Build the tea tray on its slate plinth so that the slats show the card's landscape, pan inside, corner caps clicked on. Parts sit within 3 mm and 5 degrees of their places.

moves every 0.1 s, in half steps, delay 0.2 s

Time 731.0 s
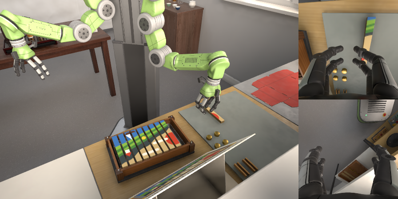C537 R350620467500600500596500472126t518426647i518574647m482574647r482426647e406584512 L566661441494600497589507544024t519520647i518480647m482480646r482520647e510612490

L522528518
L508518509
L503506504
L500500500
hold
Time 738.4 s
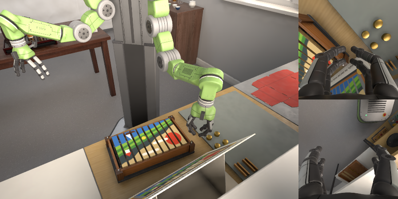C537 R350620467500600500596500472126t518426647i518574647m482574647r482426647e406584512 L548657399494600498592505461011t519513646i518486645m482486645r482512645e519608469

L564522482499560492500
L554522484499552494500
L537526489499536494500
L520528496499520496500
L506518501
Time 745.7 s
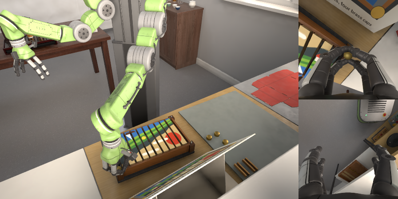C537 R350620467500600500596500472126t518426647i518574647m482574647r482426647e406584512 L465660358500600500449500414000t519504646i518494646m482495646r482505646e489586431

Lt500508501i500492501m500492501r500508501
Lm500493501r500507501
Li500496501
hold
L502494502
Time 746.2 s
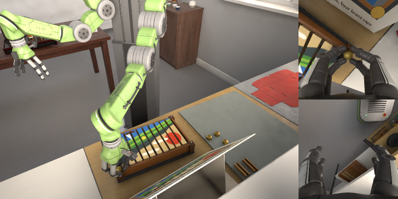C537 R350620467500600500596500472126t518426647i518574647m482574647r482426647e406584512 L465660358500600500449500414009t519513646i518488646m482487646r482512647e489586431

L500478502
L499462504t500497500i500503500m500502500r500497500
L490472510t500495500i500505500m500505500r500495500
L480494516t500495500i500505500r500495500
L482506513t500495500i500506500m500505500r500495500
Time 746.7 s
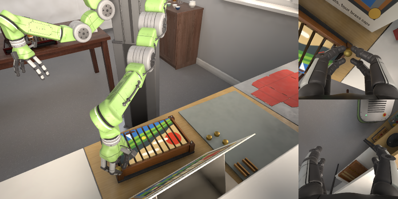C537 R350620467500600500596500472126t518426647i518574647m482574647r482426647e406584512 L465656358500600500449499414011t519513647i518486647m482486646r482513647e489586431

L489508508t500495500i500506500m500505500r500495500
L497510505m500505500r500495500
L500510502t500497499i500504498m500503499r500497499
L503512504t500495498i500508497m500506497r500494497
L502516502r500494497
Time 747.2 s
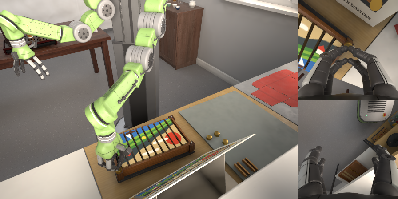C537 R350620467500600500596500472126t518426647i518574647m482574647r482426647e406584512 L461656360500600500449500414000t519506647i518493647m482493647r482507647e488586433

Lt500489495i500516493m500514493r500486493
Lt500484492i500524488m500522489r500478488
L503514504t500482490i500527485m500524486r500475486
Li500526486r500476486
Lm500523487
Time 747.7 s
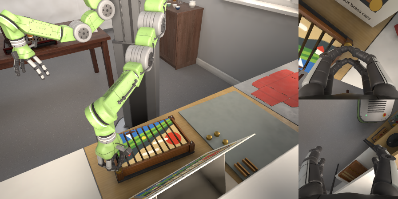C537 R350620467500600500596500472126t518426647i518574647m482574647r482426647e406584512 L461657360500600499449499414000t519504646i518494646m482494646r482505646e487586432

hold
L503508506
L505484505
L512458510502502500500t500484491
L540452519500508500500t500490494i500518491m500516492r500484491
L573472536500514500500t500502498i500503497m500502497r500499497
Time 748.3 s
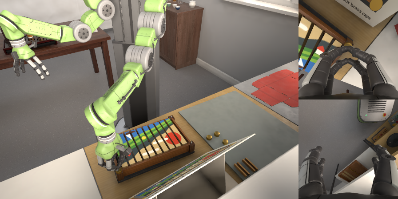C537 R350620467500600500596500472126t518426647i518574647m482574647r482426647e406584512 L461656360500600500449500414000t519504646i518494646m482495646r482505646e487587433

L594492546502518500500t500510500i500492500m500492500r500509500
L602502549502520500500t500509501i500491501m500491501r500509501
L606508548502520500500
L606510548502520500500r500504501
L606508548502522500500i500498500e541528549
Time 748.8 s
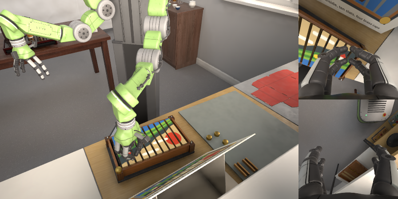C537 R350620467500600500596500472126t518426647i518574647m482574647r482426647e406584512 L480650369500600499438499421007t519512646i518489646m482489646r482511646e497595444

L604508548502522500500e537524546
L604508548502520498500
L606508548502520498500
L606508548500522498500
L604508548500522500500
